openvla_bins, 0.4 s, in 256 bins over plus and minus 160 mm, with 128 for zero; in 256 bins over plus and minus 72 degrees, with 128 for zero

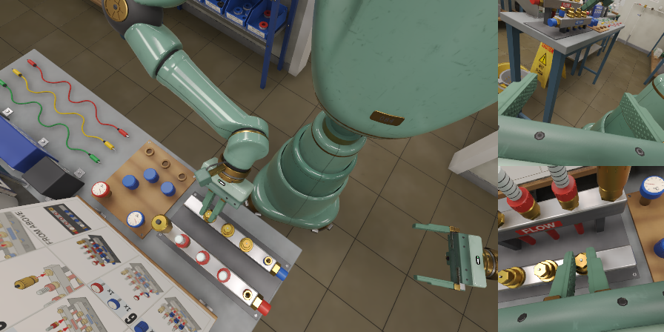R -93 109 580, -44 77 46, -80 -57 18, 15. L 415 208 610, -97 -12 22, 19 -93 33, 110. Base. Camera 673, 6 -38 -92

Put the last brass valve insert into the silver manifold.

128 129 128 129 129 128 59 128 128 128 128 128 128 255 128 128 128
